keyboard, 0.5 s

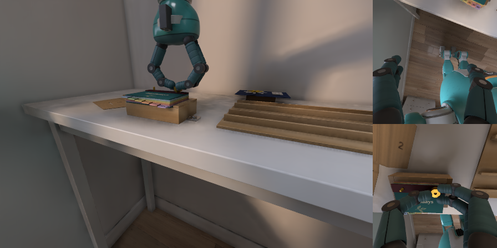R -19 39 306, 1 100 0, 93 -1 -37, 8, tips 0 -14 129, 12 12 131, -12 10 130. L -210 -113 125, 0 100 0, 98 0 -22, 126, tips 0 75 145, 12 -74 147, -12 -74 147. Base. Camera 91, 0 35 94, 100 0 0

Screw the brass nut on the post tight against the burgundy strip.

R> d1 f1 z10 thumb 0 -10 2 index 0 11 2 middle 0 6 1
